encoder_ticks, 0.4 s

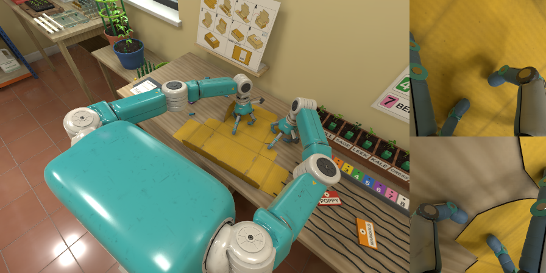R joints 80 32 -61 49 84 -85 -53, 629 -192 2, 2 14 -99, 12 98 14, 39, tips 0 -26 110, 97 0 108, 0 27 111, -96 0 109. L joints 91 6 -66 27 -89 79 -53, 602 -18 7, 0 -24 -97, 0 -97 24, 37, tips 0 26 111, 95 0 109, 0 -24 109, -97 0 108. Torso joints 314. Base. Camera -51 -229 733, 51 34 -79, 59 -81 3
2963,2417,1354,2604,3001,1080,1448,39,0,-26,110,97,0,108,0,27,111,-96,0,109,3088,2115,1292,2355,1038,2944,1441,37,0,26,111,95,0,109,0,-24,109,-97,0,108,314,0,0,2048

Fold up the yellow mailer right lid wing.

2976,2390,1350,2578,2997,1072,1451,41,0,-28,113,96,0,108,0,27,111,-96,0,108,3085,2103,1295,2330,1042,2937,1424,44,0,27,112,96,0,108,0,-32,116,-97,0,108,313,0,0,2048
